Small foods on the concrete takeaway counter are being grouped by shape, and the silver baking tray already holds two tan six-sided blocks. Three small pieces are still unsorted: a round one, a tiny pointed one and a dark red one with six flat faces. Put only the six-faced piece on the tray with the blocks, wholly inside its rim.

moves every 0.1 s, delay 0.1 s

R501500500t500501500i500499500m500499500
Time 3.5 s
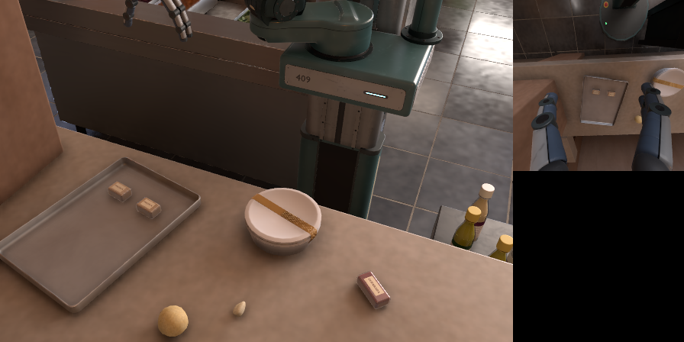C540 R452609473500600500591500459106t500437622i510562623m490562623e504546497

R506502496500499500500t500509500i500491500m500491500
R513505489500497500500t500512500i500488500m500488500
R522509479499495500500t500511499i500489499m500489499
R530514471499493501500t500508499i500490499m500490499
R536516467499492501500t500506500i500489500m500489500
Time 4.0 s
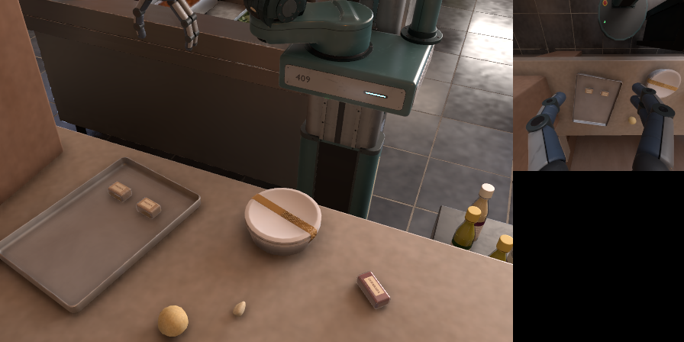C540 R458612466500600499593500464086t500449622i510549623m490549623e506546497

R537517465499492500500t500506500i500488500m500488500
R537517465499492500500t500506500i500495500m500495500
R537517466498492500500t500507500i500495500m500495500
R536517466498492500500t500508500i500496500m500496500
R536516466499492499500t500499500
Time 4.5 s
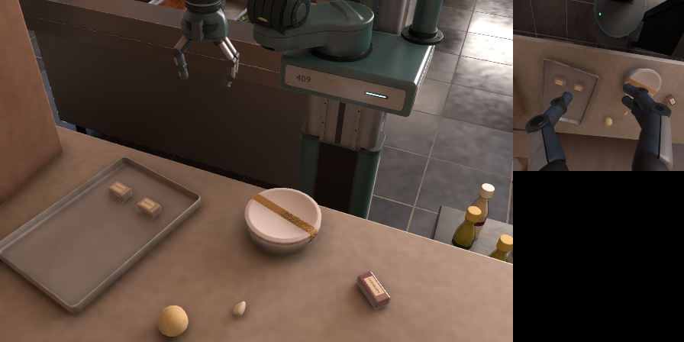C540 R478622447499600498598500479065t500459622i510538623m490538623e512546492

R536516466499492499500t500509500i500489499m500489499
R536517466498491500500t500502500i500499500m500499500
R536517466498491500500t500503500
R537517466498492500500
R537517466498492500500t500501500
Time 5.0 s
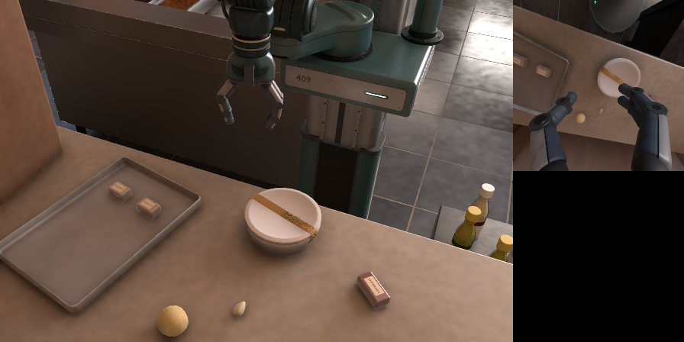C540 R498631427500600496600500495055t500464622i510533623m490533623e512546480

R536516467498492499500
R535516467498492499500
R535517467499492500500
R536517467498492500500
R536516467498492499500
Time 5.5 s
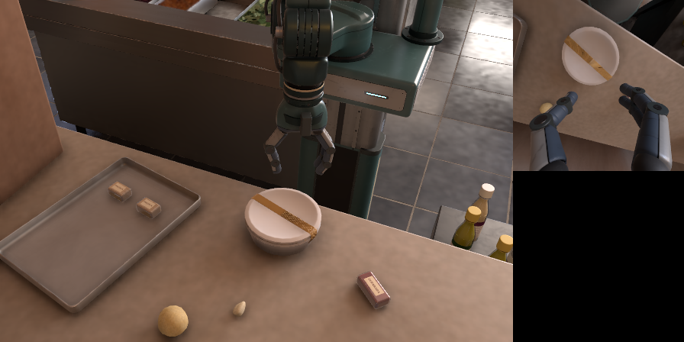C540 R517641408500600494600500510056t500464622i510534623m490534623e517548459

R535517468498491499500
R534519468498491500500
R534521469498492500500
R533523469498492499500
R529525472498492499500
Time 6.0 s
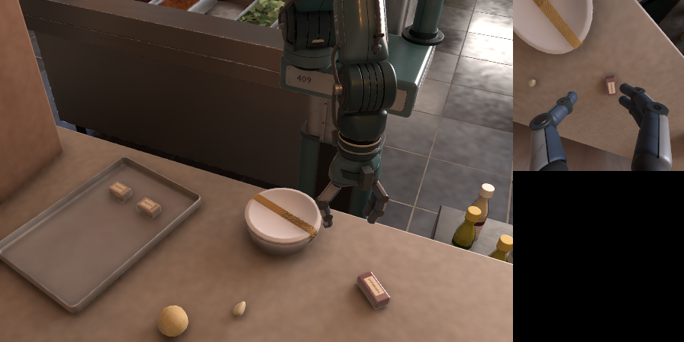C540 R537652389502600492597500525056t500464622i510534623m490534623e528556439

R523527477498492499500
R516526484499493500500
R508521492499495500500
R503512497499497499500
R500504500
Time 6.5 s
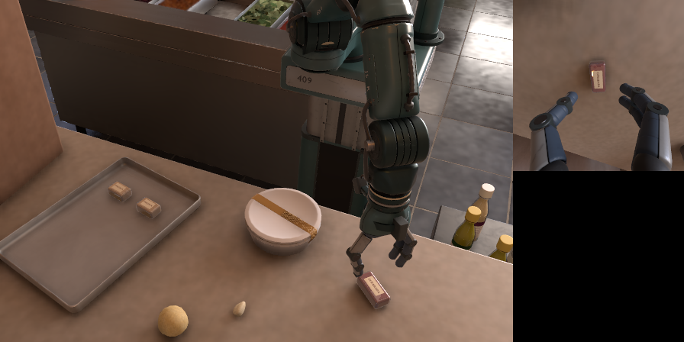C540 R547666379503600491593500537056t500464622i510534623m490534623e536567424

R499500502499499500500
hold
Ri500499500m500499500
R499505501t500505500i500495500m500495500
R499514500
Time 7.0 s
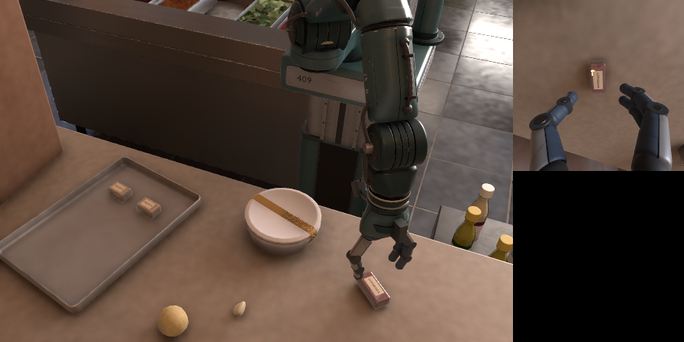C540 R547666379504599490592500538055t500465622i510534623m490534623e536568424

R499521499t500505500i500495500m500495500
R499525499t500501500i500499500m500499500
R500522500t500505499i500496500m500496500
R500516500t500503500i500497500m500497500
R500509501t500504500
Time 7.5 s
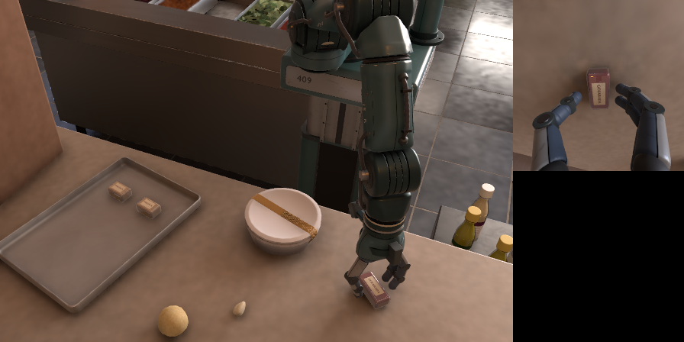C540 R547678378504599491592500538043t500471622i510528623m490528623e537575419

R499503502t500501500i500499500m500499500
hold
Rt500501500i500499500m500499500
Rt500505500i500495500m500495500
hold
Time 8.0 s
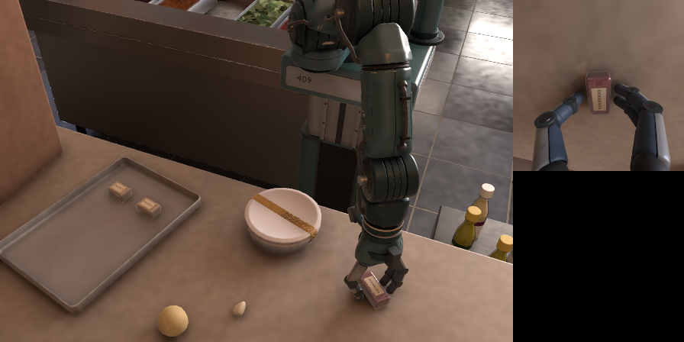C540 R547680378504599491592500538039t500474622i510527623m490527623e537577418

Rt500505500i500495500m500495500
Rt500505500i500495500m500495500
Rt500505500i500495500m500495500
Rt500505500i500495500m500495500
Rt500502500i500499500m500499500
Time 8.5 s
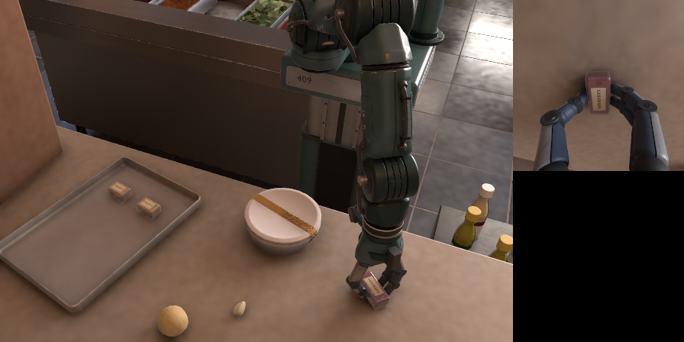C540 R547680378504599490592500538025t500480622i510520623m490520623e537577418

Rt500505498i500497499m500496499
Rt500506497i500496498m500496498
Rt500507498i500494498m500494498
hold
Ri500495499
hold
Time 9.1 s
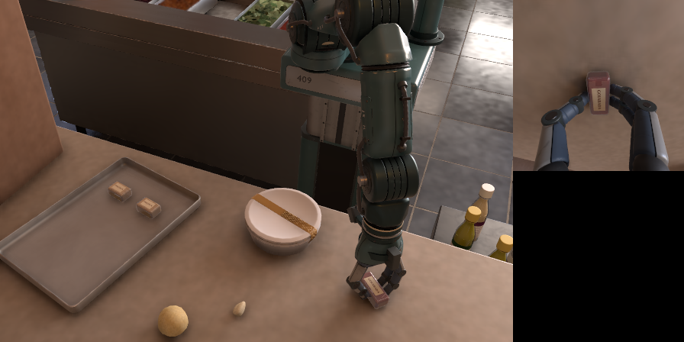C540 R547680378504599491592500538022t500482622i510519623m490519623e537577418

hold
hold
hold
hold
R499498502
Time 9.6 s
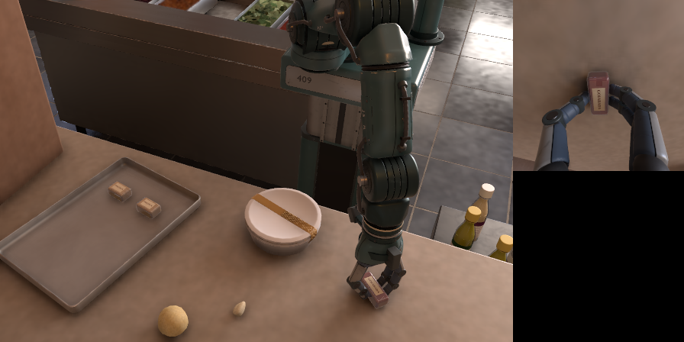C540 R547680378504599490592500538021t500483622i510518623m490518623e537577418

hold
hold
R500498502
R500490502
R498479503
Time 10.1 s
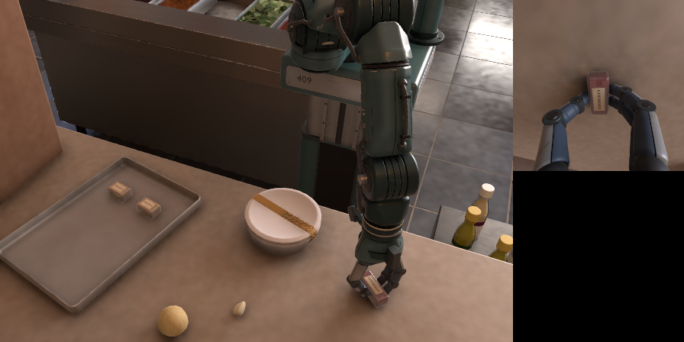C540 R547679378504599490592500538021t500483622i510518623m490518623e537577418

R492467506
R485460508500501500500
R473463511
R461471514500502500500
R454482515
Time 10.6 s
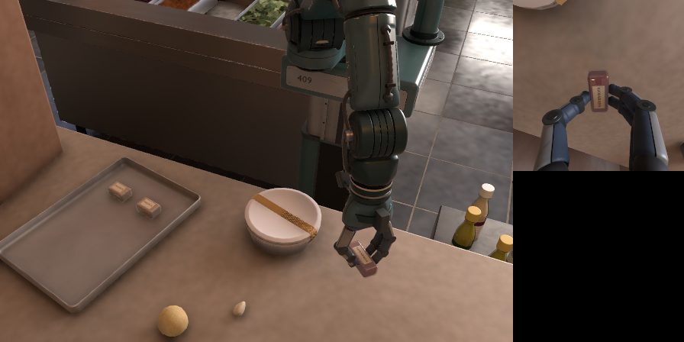C540 R538661381504599490593500537018t500484622i510517623m490517622e531565427

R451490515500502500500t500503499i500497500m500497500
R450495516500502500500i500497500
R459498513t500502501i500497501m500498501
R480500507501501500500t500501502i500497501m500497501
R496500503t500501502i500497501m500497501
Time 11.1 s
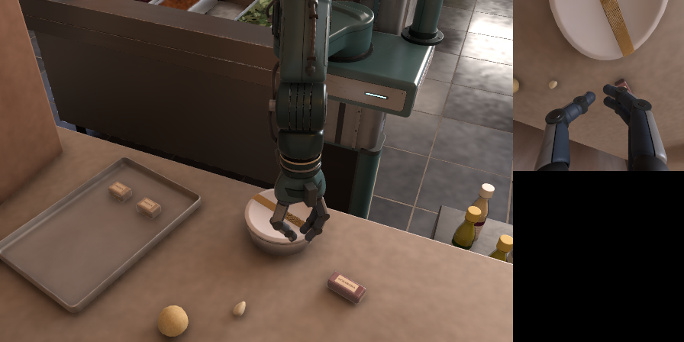C540 R514658389504599490594500534009t500489621i510512623m490513623e516560436

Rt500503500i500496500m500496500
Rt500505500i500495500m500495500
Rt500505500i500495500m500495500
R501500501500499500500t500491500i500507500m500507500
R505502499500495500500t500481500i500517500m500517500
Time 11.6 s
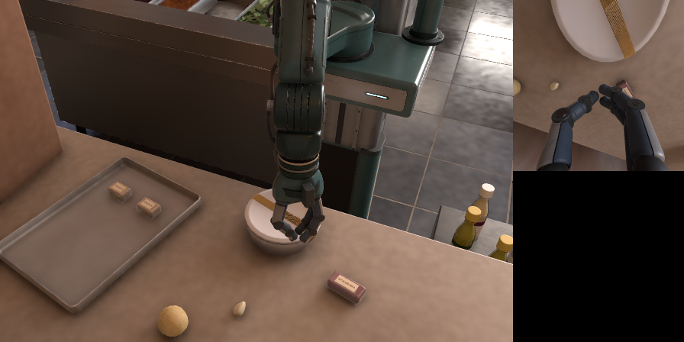C540 R514658389504599491594500534000t500493622i510507623m490507623e516561436

R512505496500490500500t500476500i500524500m500521500
R519508493499486500500t500480500i500521500m500521500
R524510491499483500500
R527511490500482500500
R526511490500482500500
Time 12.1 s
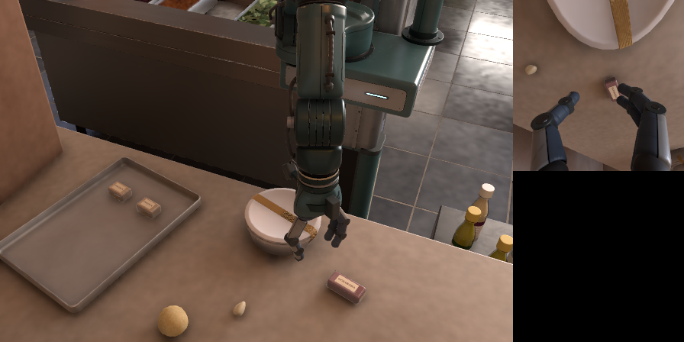C540 R524662385506599492583500555052t500466622i510533623m490532623e519564431

R522509492499482500500
R518507494499484500500t500499500
R513505496500487500500
R508503498500491500500
hold
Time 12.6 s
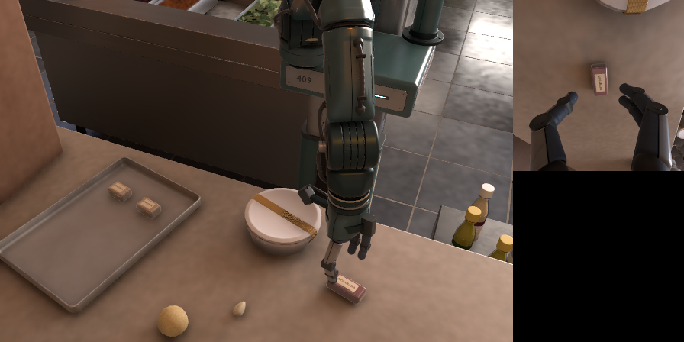C540 R534667380508600494564500577055t500465622i510534623m490534623e526569425

hold
hold
R501508502t500505500i500495500m500495500
R503518501500499500500
R504524500500498500500t500505500i500495500m500495500
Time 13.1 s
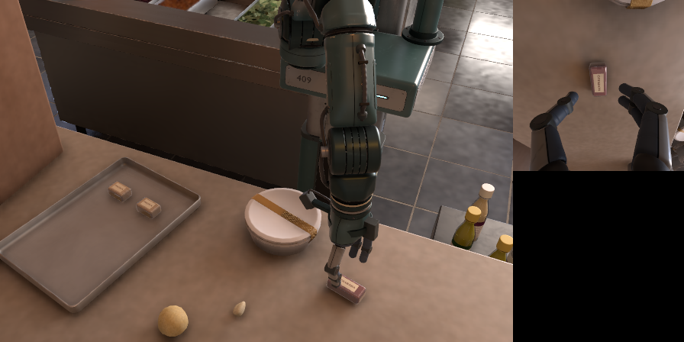C540 R535669380508600494562500578051t500467622i510532623m490532623e526570424

R503525500t500502500i500499500m500499500
R502520501t500504499i500497499m500497499
R501513501t500503500i500497500m500497500
R500506502t500503500
Rt500501500
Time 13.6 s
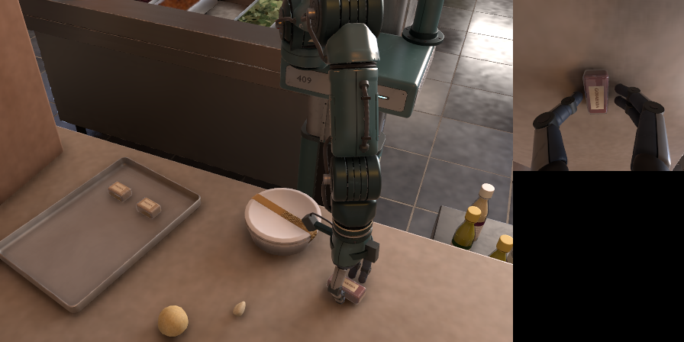C540 R537680379508600494561500579041t500472622i510528623m490528623e528578419

Rt500504500i500497500m500498500
Rt500506499i500495499m500496499
Rt500506499m500495499
R499500501t500505499i500495500m500495500
Rt500504499i500496500m500496500
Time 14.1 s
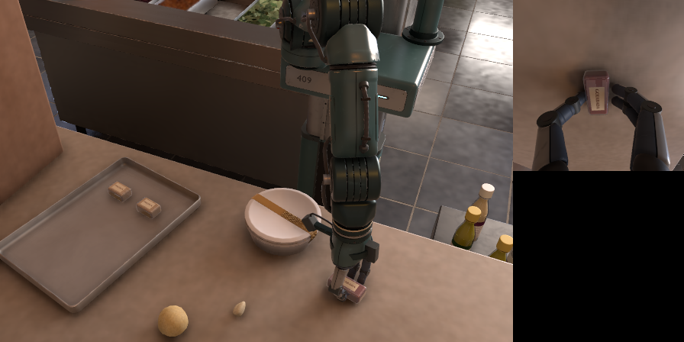C540 R537680379508600494561500579031t500478621i510523622m490523622e528578419

Rt500504500i500496500m500497500
Rt500503500i500495500m500497500
Rt500503500m500497500
Rt500504499i500496499m500496499
Ri500496499m500496499
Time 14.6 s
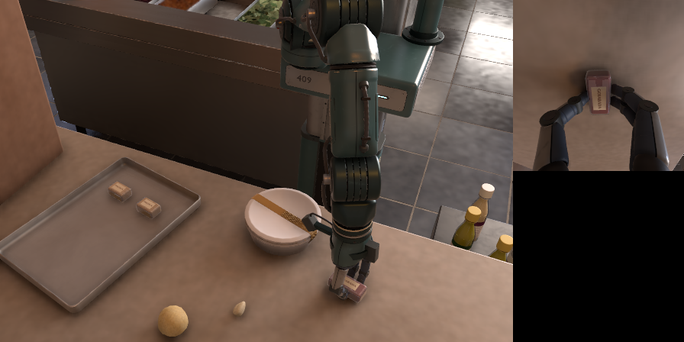C540 R537680379508600494561500579024t500481621i510520622m490520623e528578419

Rt500504499i500496499m500496499
Ri500496500
hold
R499498501
R499490501t500504499
R498479502
R492467505500501499500
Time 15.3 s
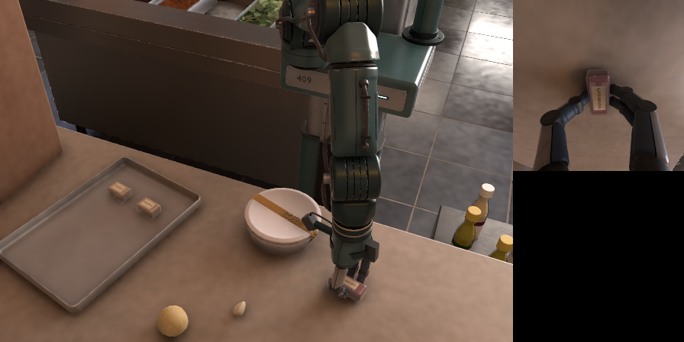C540 R537679379508600494561500579023t500482621i510519623m490519623e528577420

R484460508500503499500
R471463512500506500500
R460472514500507500500
R454482516500508500500
R451490516500508500500
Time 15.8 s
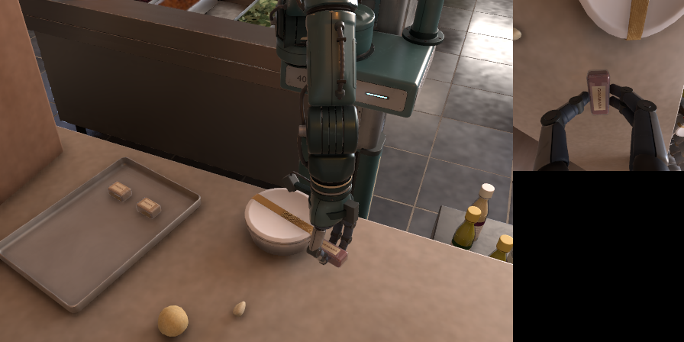C540 R525661384508599493567500574022t500483621i510519623m490519623e520565430

R450495517500508500500
R449498517500509500500
R449499517500509501500t500504499i500496499m500496499
R449499517500508501500
R450499517500508500500
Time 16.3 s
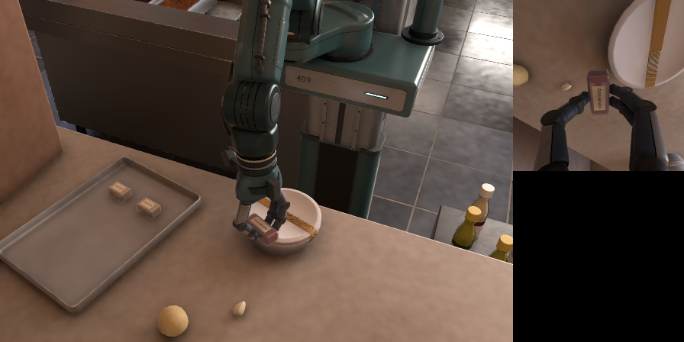C540 R498658392507599492578500562022t500483621i510519623m490519623e505563439

R450500517500508500500
R450500517500508500500
R450499517500508500500
R450499517500508501500
R450500517500509501500
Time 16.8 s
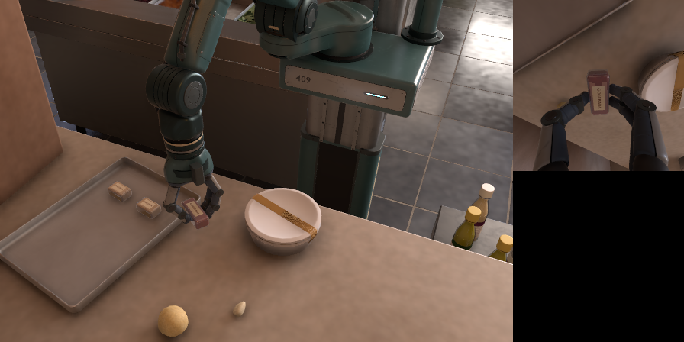C540 R470658401506599491587499550021t500483621i510518623m490518622e490565445

R450500517500509500500
R451501516500508500500
R451505516500508501500
R453509516500508501500
R459516514500508501500
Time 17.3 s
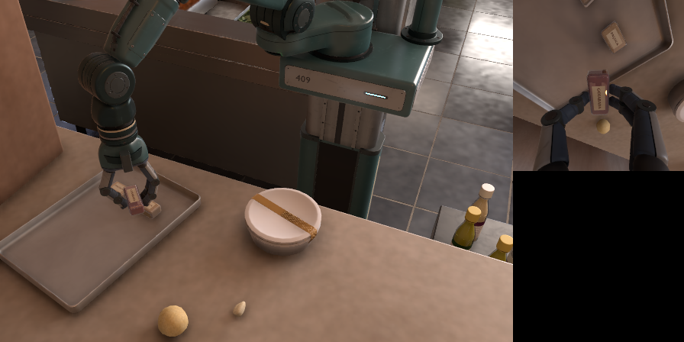C540 R442659410504599490594499535021t500483621i510518623m490518622e475573450

R467521512500508501500
R480521507500507501500
R493517503500505500500
R500509501
R501502501499501501500
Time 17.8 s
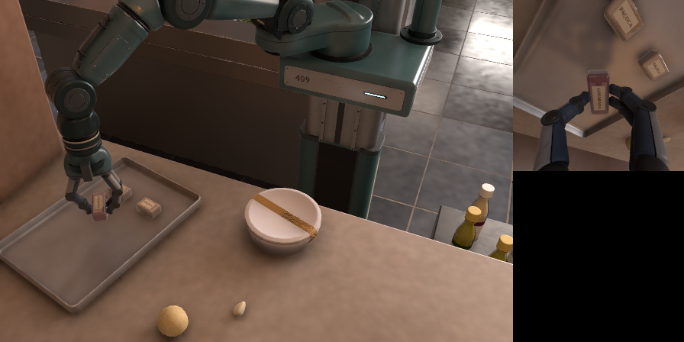C540 R427670415503599490597499523021t500483621i510518623m490518622e466586452

hold
hold
R502499500
hold
R503499500
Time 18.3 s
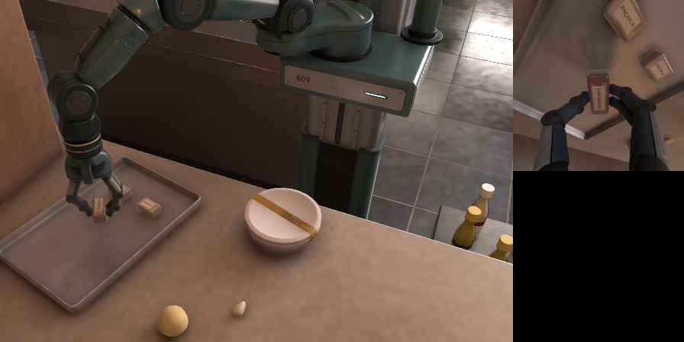C540 R427671415502599489598500522021t500483621i510518623m490518622e466586452

R504499499
hold
hold
hold
R501506502
R501513502
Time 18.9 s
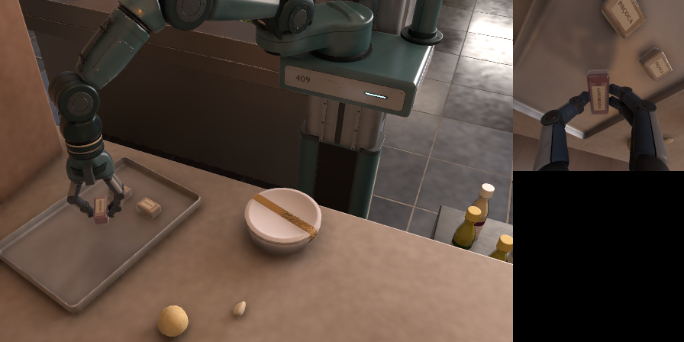C540 R427671415502599489598500522021t500483621i510518623m490518622e466586452

R500516502
R501515501
R501511501
R501507501
Ri500496499m500497500
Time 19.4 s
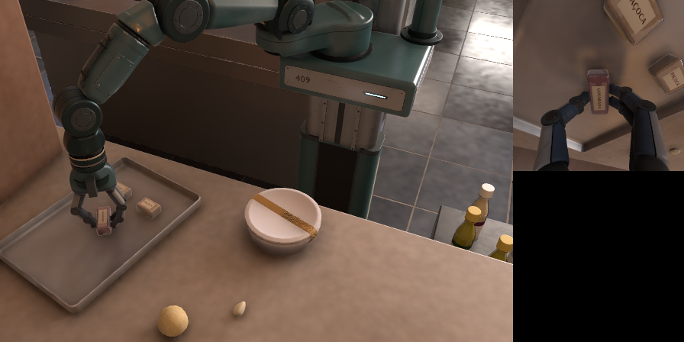C540 R427678415502599489598500522021t500483621i510518623m490518622e465591451

R502500501
hold
R501500501
Ri500497499m500498499
Rt500501500i500499500m500499500
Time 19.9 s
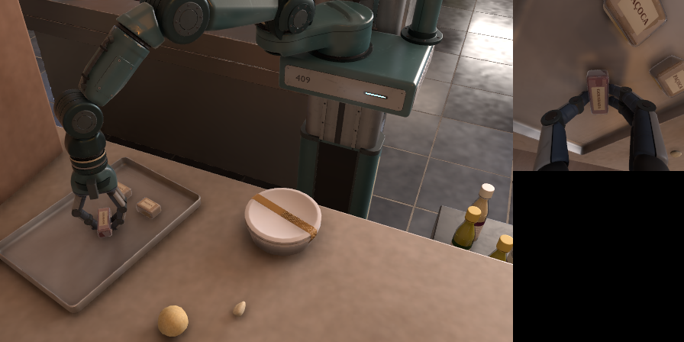C540 R427679415502599489598500522021t500483621i510518622m490518623e465591451

Rt500499500i500501500m500501500
Rt500498500i500502500m500502500
Rt500497500i500504500m500504500
Rt500497500i500504500m500504500
Ri500504501
Ri500504501
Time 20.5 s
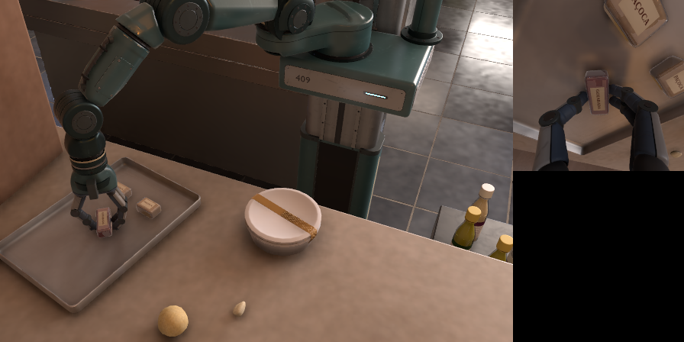C540 R427679415502599489598500522027t500479622i510520622m490522623e465591451

Rt500496500i500507501m500503500
R501493501t500491500i500514501m500508500
R501484501t500496500i500511501m500503500
R501474502t500490500i500512500m500510500
R501466503t500489500m500510500
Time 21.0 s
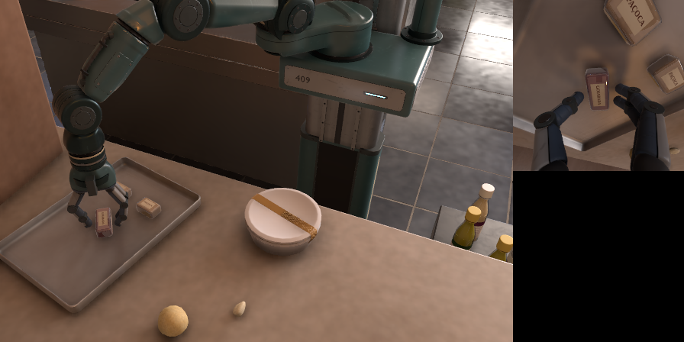C540 R427676415502599489598500522042t500472622i510530623m490527623e465589451

R502462503m500509500
R501463502t500495500
R501471502
R501480501
R501489501
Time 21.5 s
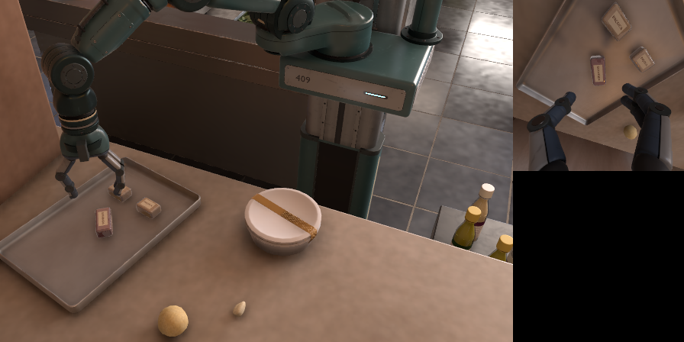C540 R427658416502599489598500522061t500462622i510537623m490537623e468578454

hold
hold
hold
hold
hold
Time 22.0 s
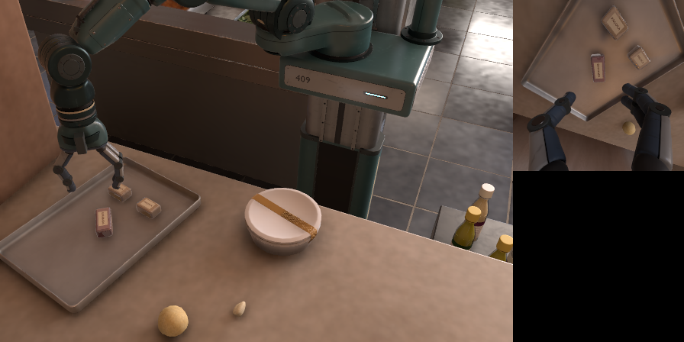C540 R427656416502599489598500522061t500462622i510538623m490537623e469577455

hold
R501500502
hold
R501499501
hold
hold
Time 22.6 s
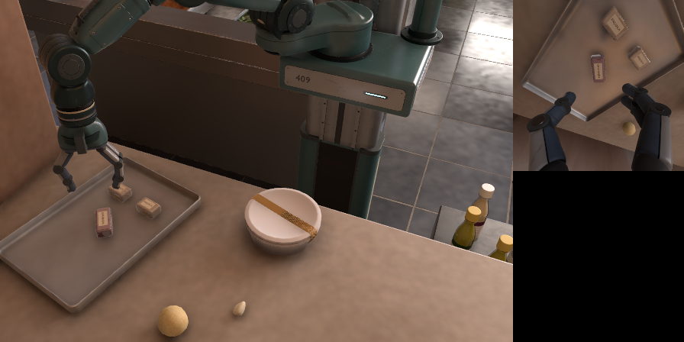C540 R427656417502599489598500522061t500462622i510538623m490537623e469577455

hold
hold
hold
hold
hold
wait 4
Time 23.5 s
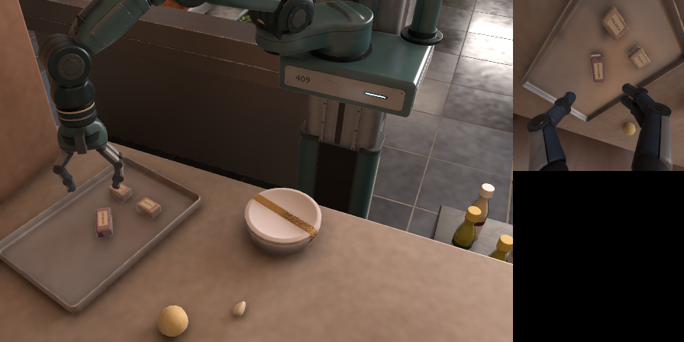C540 R427656417502599489598500522061t500462622i510538623m490537623e469577455

hold
hold
hold
hold
hold
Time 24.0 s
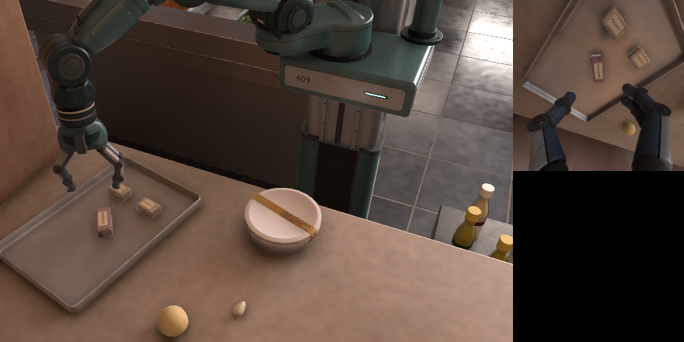C540 R427656417502599489598500522061t500462622i510538623m490537623e469577455

done
